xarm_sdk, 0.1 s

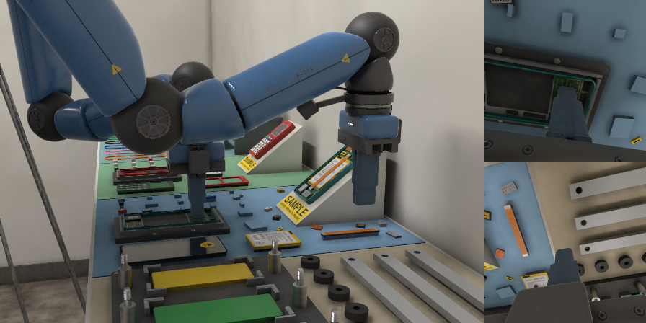R 566 -199 91, 0 0 -100, 0 -100 0, 0. L 349 12 20, 1 0 -100, 100 2 1, 0. Base. Camera 223 -891 314, 22 95 -22, 97 -23 0
right.set_servo_cartesian([566.4, -198.6, 91.1, 179.9, -0.1, 0.0])
right.set_gripper_position(0)
left.set_servo_cartesian([349.3, 11.8, 19.7, 179.5, 0.3, 91.0])
left.set_gripper_position(0)
base.move(0.0, 0.0, 0.0)

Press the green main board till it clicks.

right.set_servo_cartesian([569.4, -199.4, 89.2, 179.9, 0.1, 0.0])
right.set_gripper_position(1)
left.set_servo_cartesian([349.4, 11.8, 3.3, 180.2, 0.1, 90.8])
base.move(0.1, -0.1, 0.0)
